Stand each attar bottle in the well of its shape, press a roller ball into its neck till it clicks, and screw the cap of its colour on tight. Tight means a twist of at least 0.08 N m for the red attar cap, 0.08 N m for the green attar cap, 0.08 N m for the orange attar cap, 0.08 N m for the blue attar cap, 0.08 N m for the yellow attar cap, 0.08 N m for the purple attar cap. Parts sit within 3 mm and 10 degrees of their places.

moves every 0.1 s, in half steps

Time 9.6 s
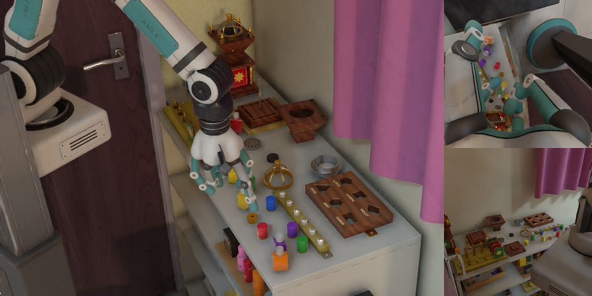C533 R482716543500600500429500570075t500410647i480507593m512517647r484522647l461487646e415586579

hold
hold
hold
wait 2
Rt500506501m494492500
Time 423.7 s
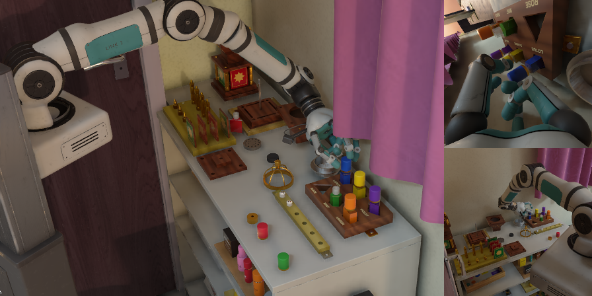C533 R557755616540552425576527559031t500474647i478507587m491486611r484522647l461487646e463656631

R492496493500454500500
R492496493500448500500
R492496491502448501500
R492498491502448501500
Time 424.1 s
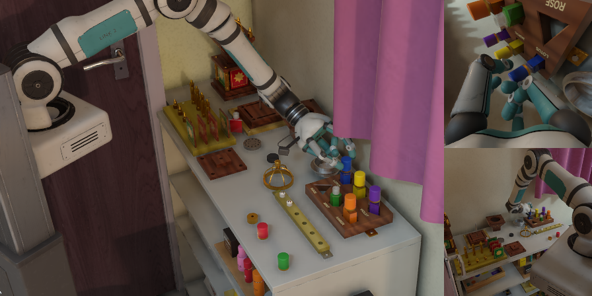C533 R556755615565553445549526583031t500474647i478507587m491486611r484522647l461487646e461640627

R494498492500448500500
R494498492500448500500
R496498492500450500500
R498498493500452500500
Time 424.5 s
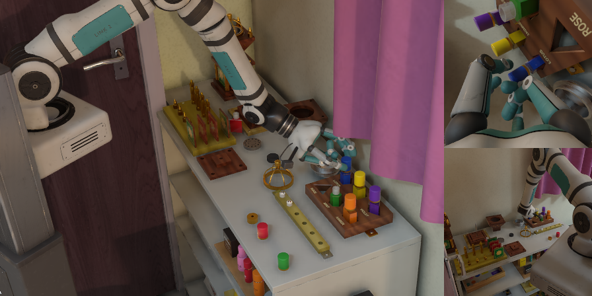C533 R556755614580553473514527595031t500474647i478507587m491486611r484522647l461487646e460632619

R498498493501452498500
R499496491501452498500
R499498491502452501500
R501496492502450501500
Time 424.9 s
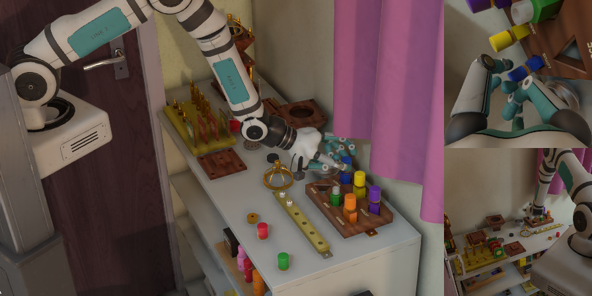C533 R556755613585553503481526595031t500474647i478507587m491486611r484522647l461487646e461629607

R503496492501450498500
R503498492501450498500
R502498494500450500500
R504496493500452500500
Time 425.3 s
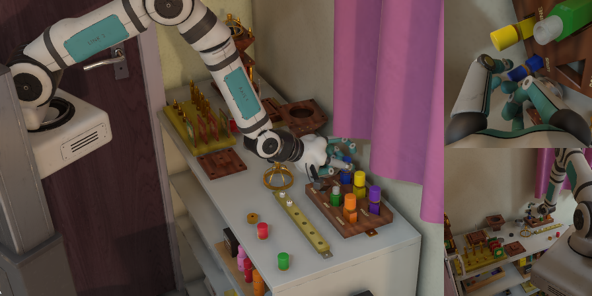C533 R556755613578553532448526581031t500474647i478507587m491486611r484522647l461487646e463630595

R504496493501452498500
R506496494501450498500
R506496496501448498500
R506496496501448498500
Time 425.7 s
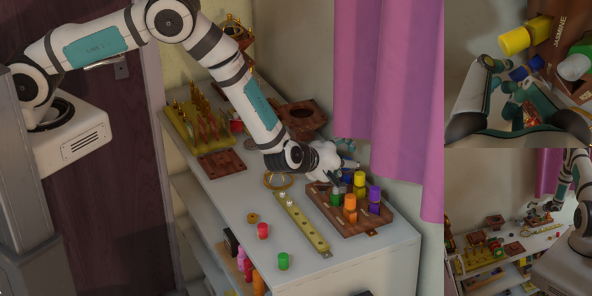C533 R557755612562553558423527558031t500474647i478507587m491486611r484522647l461487646e464635584

R506498496503448497500
R504498495508448496500
R501500496508456496500
R501500498506468496500
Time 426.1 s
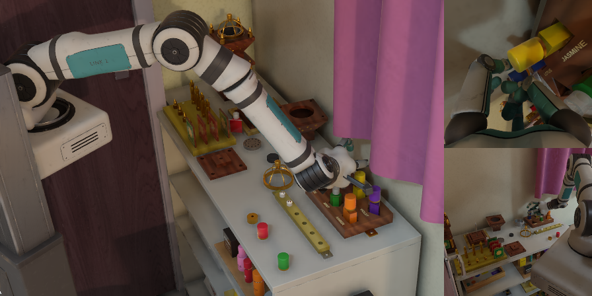C533 R558755612539549578408527530031t500474647i478507587m491486611r484522647l461487646e467647577

R498498499503482497500
hold
hold
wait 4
R497496501
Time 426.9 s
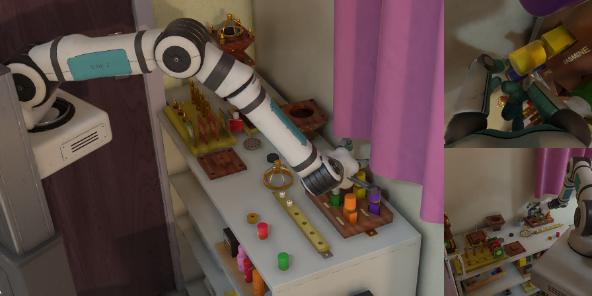C533 R558755612536548580407527525031t500474647i478507587m491486611r484522647l461487646e468651576

hold
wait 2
Rt500510500r505492500
hold
Rr505493500
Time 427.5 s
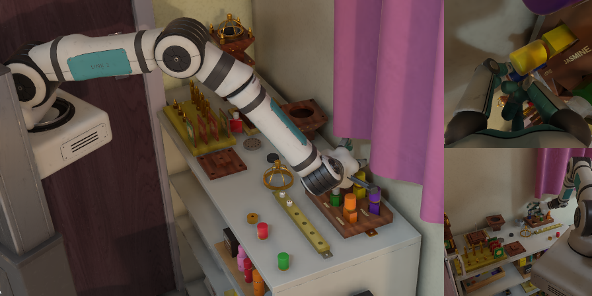C533 R558755612536548580407527525023t500480647i478507587m491486611r487517647l461487646e468650576

Rt500504499r504495499
Rt500507498r507491497
Rt500509497r508489496
Rt500512495r509488495
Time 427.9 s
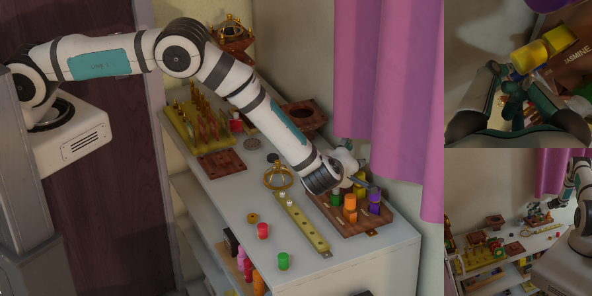C533 R558755612536547580407527525020t500482648i478507587m491486611r488517649l461487646e468650576

Rt500513493r510485492
Rt500514491r510484490
R497500501t500514490r510483490
hold
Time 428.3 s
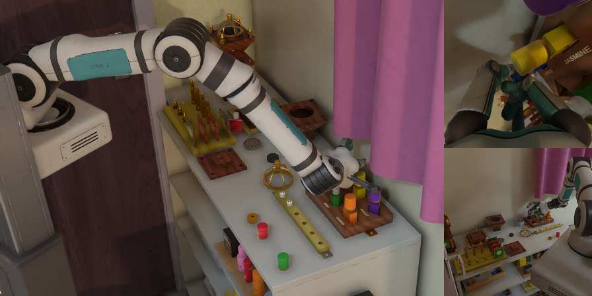C533 R558755612536547580407527525020t500484646i478507587m491486611r488518650l461487646e468650576

hold
R496498501500508500500
R493498502497518501500
R492498504492530504500
